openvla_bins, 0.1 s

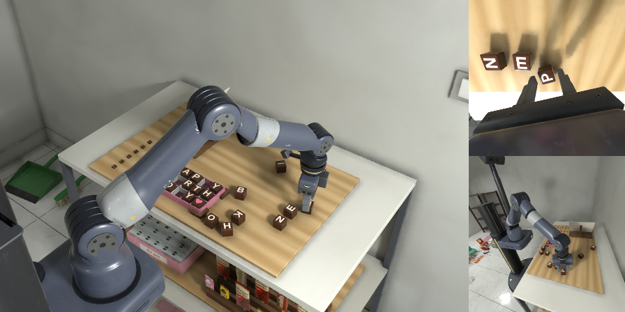R 210 129 1479, 0 77 64, 35 -60 72, 43. Base. Camera 1085, 0 -77 -63

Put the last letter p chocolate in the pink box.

128 128 128 128 128 128 101 128 128 128
